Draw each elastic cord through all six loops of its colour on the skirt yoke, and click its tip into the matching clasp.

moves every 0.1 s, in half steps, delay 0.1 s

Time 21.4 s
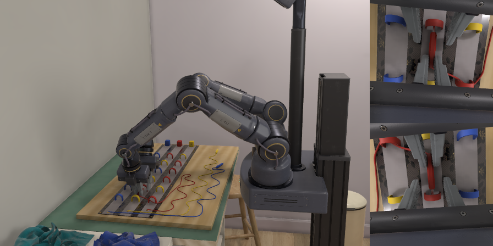C515 R455664626492593464403500522041e514574692 L453664618508593537597500477010e504561571

R511504534 L510500535
R505502515 L505498515
hold
hold
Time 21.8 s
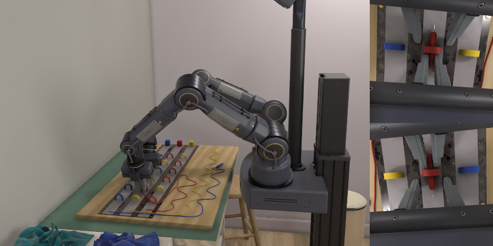C515 R457665635492593464403500522041e516572698 L454665626508593536597500477010e503560575

hold
R502500500500500500460
R502502498
hold
hold
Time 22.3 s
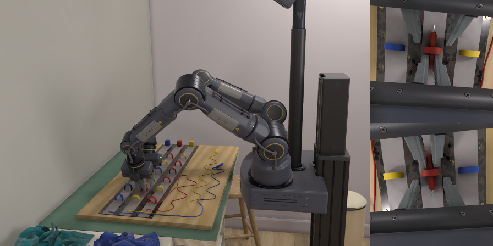C515 R456665634492593464403500522041e516572698 L454665626508593536597500477010e503561575

hold
hold
hold
hold
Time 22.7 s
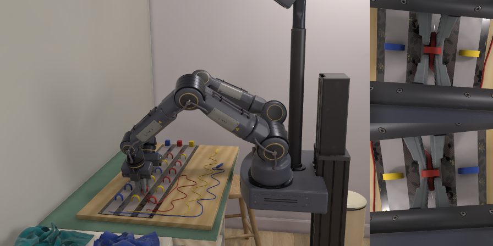C515 R456665634492593464403500522010e516573698 L454665626508593536597500477010e503561575

hold
hold
R504498499
hold
L502498502
hold
hold
L502498502500500500531
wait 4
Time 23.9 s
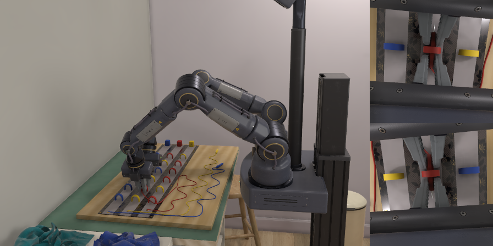C515 R456665634492593464403500522010e516572698 L455665626509593536597500477018e503560575

hold
hold
hold
R506500517 L506498517e497498517
R514500546 L512494545
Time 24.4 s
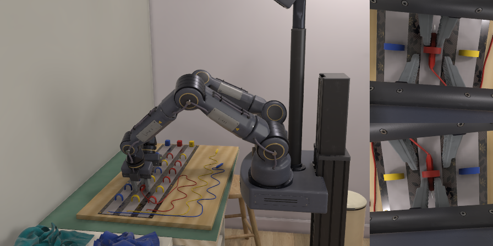C515 R457665634492593464402500522010e516572698 L455665626508593536597500477041e503560575

R515498562 L517496562
R513498552 L515500552
R509498531 L509502531
L503500512
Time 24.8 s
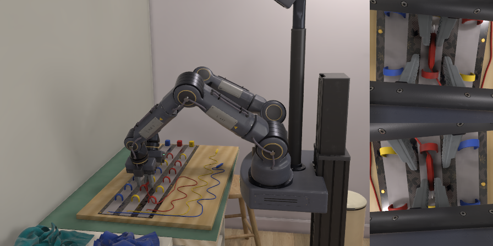C515 R459665644492593464403500522010e518570705 L457665636509593536597500477041e503560582

R502498502
hold
hold
R510494498 L512494497500500500460
R520488496 L522488495
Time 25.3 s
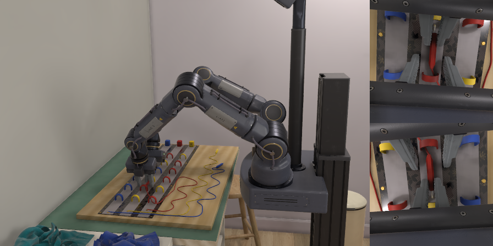C515 R459665645492593464403500522010e518570706 L457665637509593536597500477041e502560582

R535484492 L533484493
R549486491 L547484492
R555492490 L555492490
R557500490 L557500488
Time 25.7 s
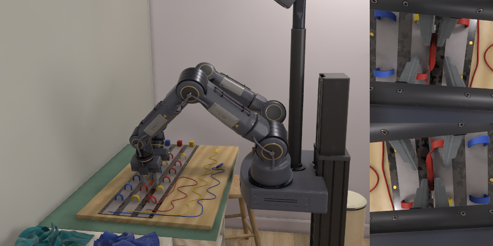C515 R465663644492593464403500522010e521565707 L463662636508593536597500477041e506555580

R545508490 L545508490
R529512494 L529510494
R516508497 L516508497
hold
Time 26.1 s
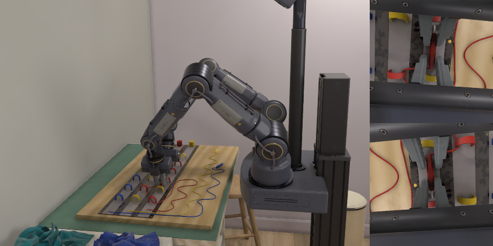C515 R474664642491593464403500522010e524561706 L473664634509593536597500477011e509552578

hold
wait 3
R502498502498500500531
hold
hold
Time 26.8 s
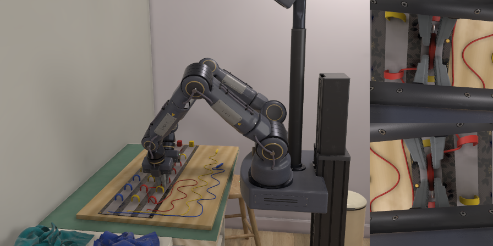C515 R475664642492593464403500522010e523561707 L473664634509593536597500477010e509552578

hold
R502498500
hold
hold
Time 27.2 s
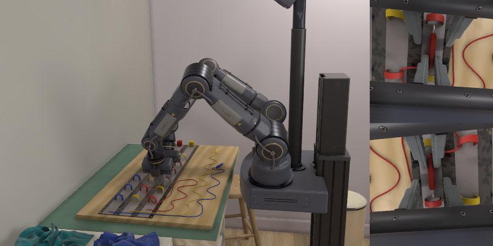C515 R475664642492593463403500523041e524561707 L473664634509593536597500477010e509552578

hold
R506498519 L506500519
R513496550 L515502550
R517496568 L518502566
R517500558 L516500556
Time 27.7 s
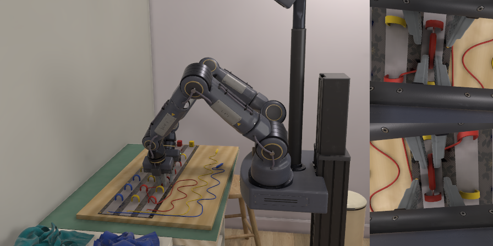C515 R476664644492593463403500522041e525560710 L474664636509593536597500477010e509552581

R510504535 L510498535
R505502513
R503500503
R502498500
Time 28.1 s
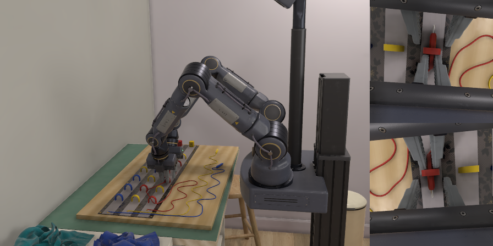C515 R478665655492592463403500523041e528560716 L476665647509593536597500477010e508553586

hold
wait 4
R500500498500500502460
hold
R502500498
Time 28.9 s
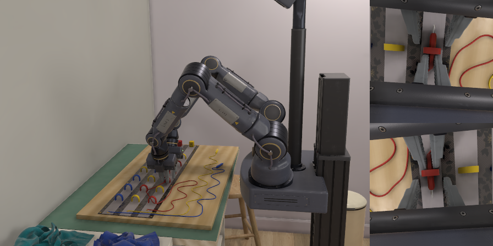C515 R478665654491593463403499523039e528560716 L476665646509593536597500477010e508553586

hold
R502500500
hold
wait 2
L502498500500500500531
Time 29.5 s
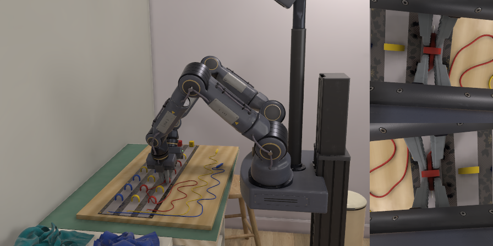C515 R478665654491593463403499522010e528560716 L476665646509593536597500477010e508553586

hold
hold
hold
hold
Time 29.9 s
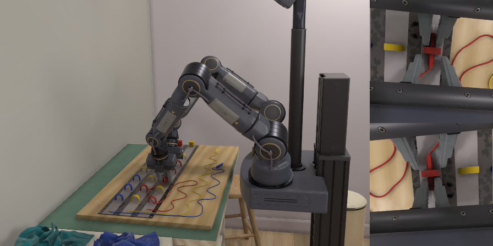C515 R478665654491593463403499523010e528560716 L476665646509593536597500477032e508553586

hold
R505498515 L506498517
R512498545 L512494545
R515498558 L517496558
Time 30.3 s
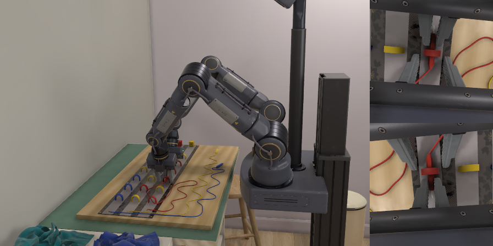C515 R478665656491593463403499522010e528560717 L477664648509593536597500477041e508553587

R513498552 L515500552
R510498528 L508504529
R504498511 L503500512
R502500502
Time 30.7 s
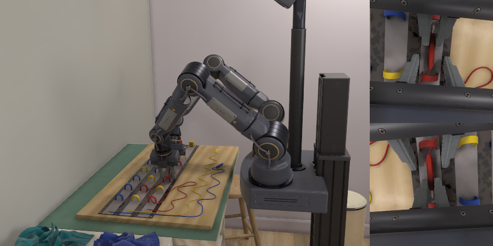C515 R480665665491592463403499523010e532559724 L479665657509593536597500477041e507553594

L502498500
hold
L502500500500500500460
hold
L502502500
L502502500
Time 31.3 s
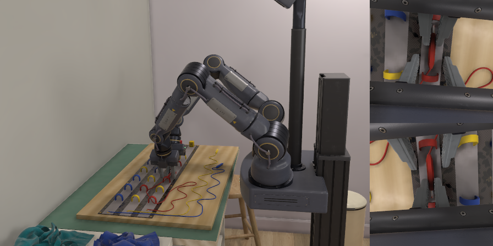C515 R480665666491593463403499523010e532559724 L479665658509593536597500477040e507553594

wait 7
L502500498
hold
hold
hold
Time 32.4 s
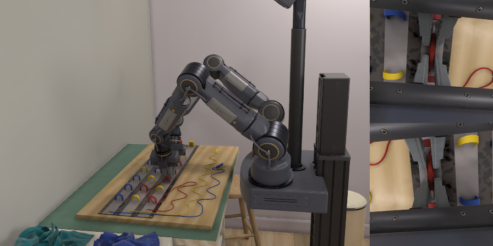C515 R480665665491593463403499522010e532559724 L479665658509593536597500477010e507553594

R502498500500500500531
hold
hold
L502498500
R502498500
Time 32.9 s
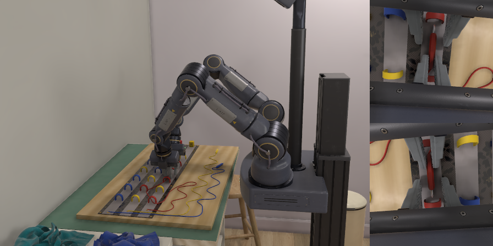C515 R480665666491593463403499522034e532559724 L479665657509593536597500477010e507553594

hold
R503498505 L503498505
R509494533 L511498532
R517492562 L517498562
R518496566 L518498566
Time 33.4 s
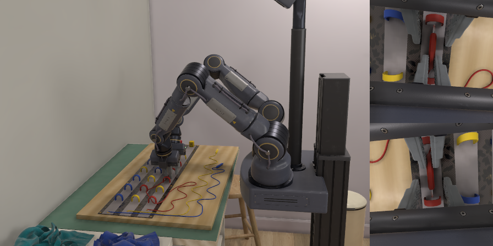C515 R481665668491593463403499522041e533559726 L479665660509593536597500477010e507554595

R512502548 L512498547
R507502523 L507498521
hold
L502498500
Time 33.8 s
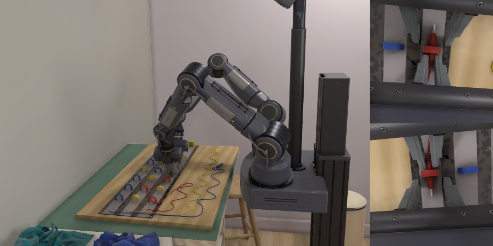C515 R483665679491593463403499522041e538558732 L482665670509593536597500477010e507554603

hold
R502498498500500500460
R502500498
R501502496
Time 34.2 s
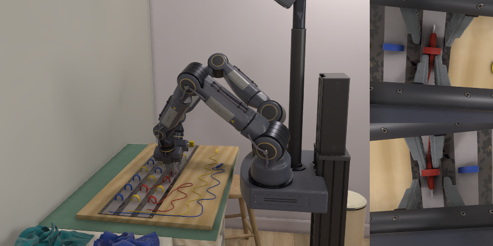C515 R483665678491593463403499522041e538558732 L482665670509593536597500477010e507554603

hold
R500500498
hold
hold
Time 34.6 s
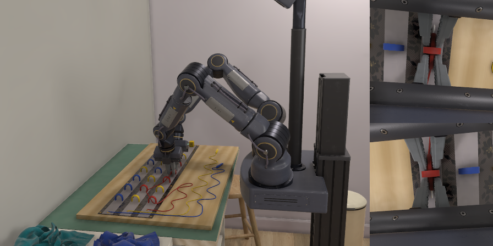C515 R483665678491593463403500522010e538559732 L482665670509593536597500477010e507554603

hold
hold
L504498499500500500531
hold
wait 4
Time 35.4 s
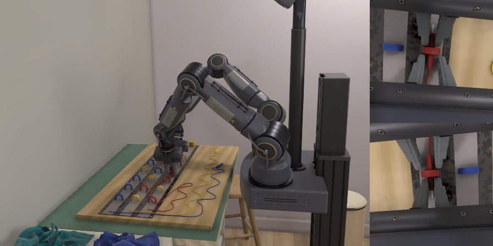C515 R483665678491592463403499522010e538559732 L482665670509593536597500478029e507554603

L500498498
hold
R507498515 L503496516e504500518
R514498544 L512492545
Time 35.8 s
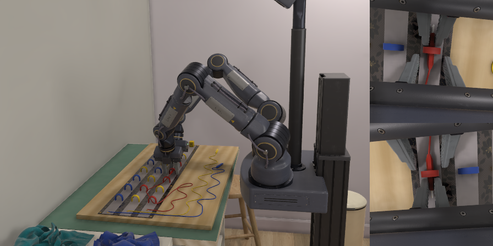C515 R483665678491593463403499522010e538559732 L482665670509593536597500478041e507554603

R517498558 L517494558
R513498550 L512498548500500502500
R509496531 L506502529
L503500512
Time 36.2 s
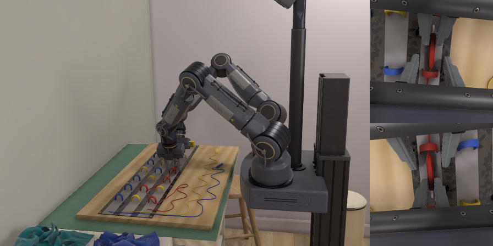C515 R486665689491592463403499522010e543559738 L484664681508593536597500477041e509555611

hold
hold
hold
L502500498502500500460
hold
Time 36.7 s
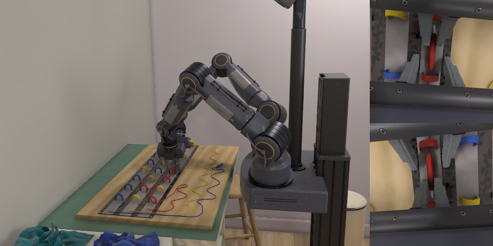C515 R486665689491593463403500522010e543559738 L484665681508593536597500478041e509555612

L502500498
hold
hold
hold
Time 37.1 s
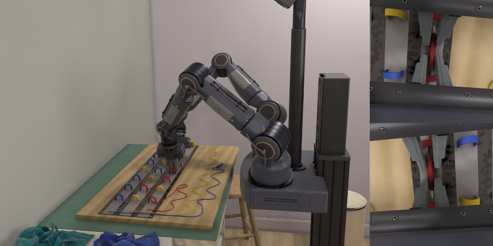C515 R486665689491593463403499522010e543559738 L484665681508593537597500477011e508555611

hold
hold
R502498500500500500531
hold
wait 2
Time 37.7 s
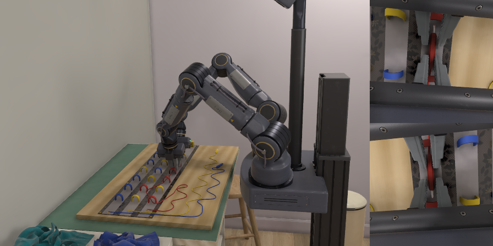C515 R486665690491593463403500522022e543559738 L484665681508593537597500478010e508555611

hold
hold
R506498517 L506500517
R512494548 L512500548
